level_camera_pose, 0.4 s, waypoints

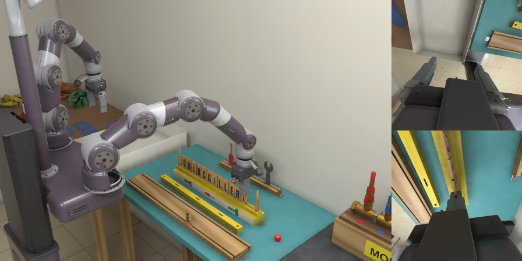R 160 919 1407, 0 100 0, 76 0 64, 3. L -450 710 1793, 0 100 0, 64 0 -77, 94. Base. Camera 1860, -1 42 91, 100 2 0
R540730602500600500576500564003 L388677698500600500564500423094 B500500500

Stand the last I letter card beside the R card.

R540730602500600500576500565028 L387677698
